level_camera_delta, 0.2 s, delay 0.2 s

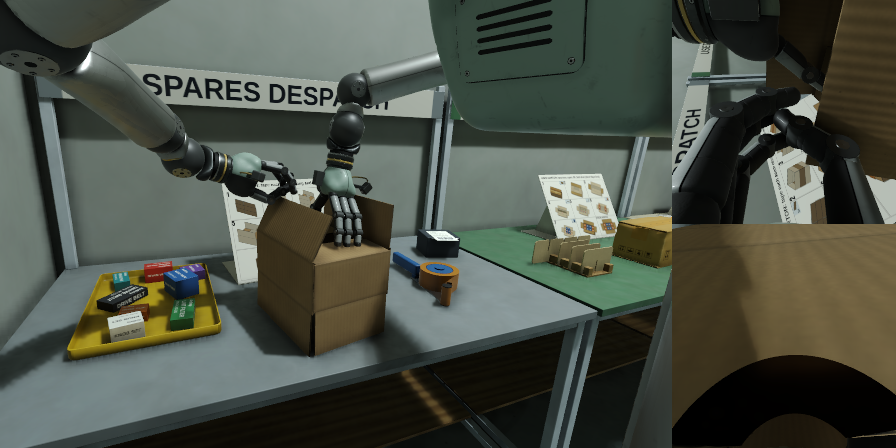R -14 226 783, -16 98 -15, 57 -3 -82, 126, tips 0 -83 140, 23 84 140, 0 78 143, -23 78 144. L -105 133 823, 77 31 55, -26 95 -17, 0, tips 0 -1 141, 23 4 142, 0 -11 148, -23 5 142. Base. Camera 1247, 1 25 97, 100 -3 0

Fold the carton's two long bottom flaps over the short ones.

R501503499499499499500t500510505i500493504m500499501r500499501 L519516514500500500500t500481488i500505498m500521491r500505497 B500500500
